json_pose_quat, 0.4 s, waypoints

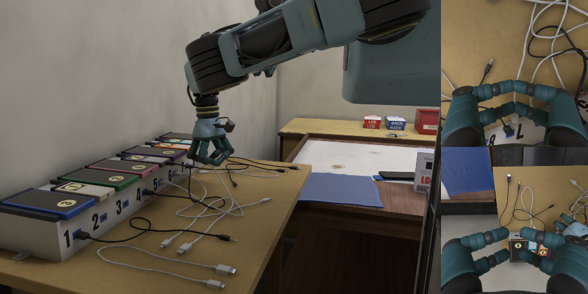R 375 -315 1125, 7 0 -100, 0 100 0, 13, tips 19 -14 109, 19 15 109, -19 15 109, -19 -15 109. L 445 -87 908, -9 5 -99, 46 89 0, 0, tips 19 3 109, 19 -6 110, -19 -5 109, -19 6 109. Base. Camera 79 779 1199, 36 -90 -24, -93 -37 -1
{"right": {"position": [0.375, -0.315, 1.125], "rotation": [0.036, -0.002, 0.999, 0.002], "gripper": 0.013, "thumb": [0.019, -0.014, 0.109], "index": [0.019, 0.015, 0.109], "middle": [-0.019, 0.015, 0.109], "ring": [-0.019, -0.015, 0.109]}, "left": {"position": [0.445, -0.087, 0.908], "rotation": [0.050, -0.236, -0.970, -0.013], "gripper": 0.000, "thumb": [0.019, 0.003, 0.109], "index": [0.019, -0.006, 0.110], "middle": [-0.019, -0.005, 0.109], "ring": [-0.019, 0.006, 0.109]}, "base": [0.000, 0.000, 0.000]}

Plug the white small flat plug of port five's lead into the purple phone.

{"right": {"position": [0.375, -0.316, 1.125], "rotation": [0.031, -0.002, 1.000, 0.000], "gripper": 0.012, "thumb": [0.019, -0.015, 0.109], "index": [0.019, 0.014, 0.109], "ring": [-0.019, -0.014, 0.109]}, "left": {"position": [0.466, -0.091, 0.933], "rotation": [0.097, -0.012, -0.995, 0.001], "thumb": [0.019, -0.011, 0.096], "index": [0.019, 0.015, 0.089], "middle": [-0.019, 0.013, 0.090], "ring": [-0.019, -0.013, 0.090]}}
